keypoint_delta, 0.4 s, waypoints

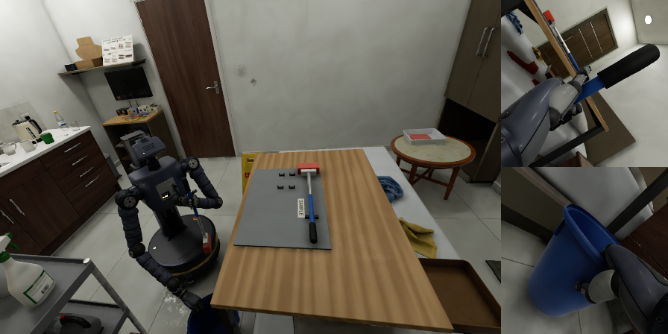R -481 1357 722, 32 92 -23, 81 -39 -45, 0, tips 17 36 124, 21 51 125, 5 50 123, -13 48 122, -27 51 109. L -451 778 980, 18 -28 -94, -97 11 -22, 0, tips 64 -97 78, 22 -39 61, 6 -39 52, -12 -37 47, -28 -35 52. Base. Camera 1583, -7 51 86, 99 14 0

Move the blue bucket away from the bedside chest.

R469475571507496495507495496t505549468i497471483m500493496r502491495l499498499 L500499501499501499499501499t500501501i500498497m500495500r500497499l500498497
